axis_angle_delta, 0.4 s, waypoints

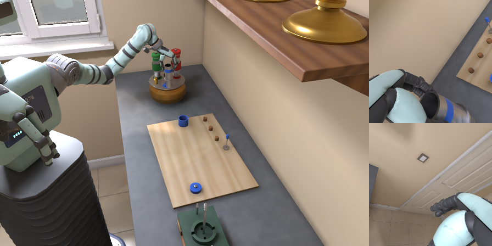R 496 -260 632, 0 0 -100, 100 0 0, 81, tips 13 -10 103, 18 89 104, 3 90 105. L 237 683 262, 0 0 -100, -89 -45 0, 33, tips 12 -15 104, 20 -61 105, 6 -61 105. Base. Camera 841 -446 920, -33 71 -62, 91 42 0

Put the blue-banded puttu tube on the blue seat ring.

right position: 0.0 0.0 0.0; rotation: 0.99 0.12 -0.08 0.1
left position: -4.4 6.1 0.2; rotation: 0.41 0.52 0.75 0.6; gripper: 1.8; thumb: 0.1 -1.8 -0.4; index: -0.1 0.9 -0.2; middle: 0.0 0.9 -0.3
base: 0.0 0.0 0.0
